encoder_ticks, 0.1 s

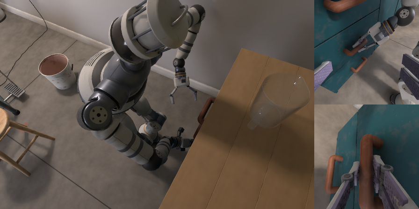R joints 77 2 43 69 147 -45 -113, 361 77 53, 56 56 -61, 74 0 67, 23. L joints 91 79 30 123 82 -37 -47, 212 207 214, 51 -66 -55, -79 -61 0, 120. Torso joints 314. Camera 438 -368 1220, -31 41 -86, 86 50 -6
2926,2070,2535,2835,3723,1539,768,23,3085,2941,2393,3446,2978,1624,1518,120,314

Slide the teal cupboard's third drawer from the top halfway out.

2929,2077,2529,2880,3749,1524,749,1,3084,2942,2393,3447,2978,1623,1516,120,314
